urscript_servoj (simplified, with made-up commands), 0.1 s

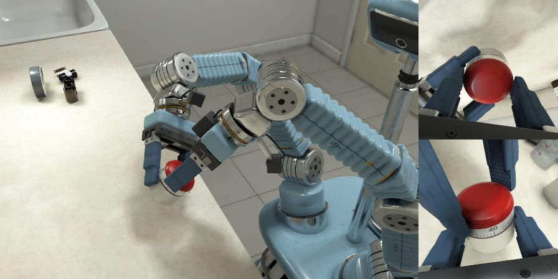R joints -22 22 10 59 17 60 92, 559 49 917, 37 79 -49, 79 1 61, 61. L joints -26 20 17 47 -28 84 -20, 536 66 947, 59 -29 -75, 67 69 26, 61. Torso joints 147. Camera 703 554 1416, -32 -72 -61, -92 40 0
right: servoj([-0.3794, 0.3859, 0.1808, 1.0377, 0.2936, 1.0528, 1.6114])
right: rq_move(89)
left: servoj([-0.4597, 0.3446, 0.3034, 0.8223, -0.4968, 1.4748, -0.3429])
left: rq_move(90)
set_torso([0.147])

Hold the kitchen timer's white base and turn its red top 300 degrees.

right: servoj([-0.3785, 0.3878, 0.1824, 1.0334, 0.2946, 1.0598, 1.6058])
right: rq_move(116)
left: servoj([-0.4205, 0.3428, 0.3661, 0.8324, -0.5227, 1.4723, -0.8657])
left: rq_move(116)
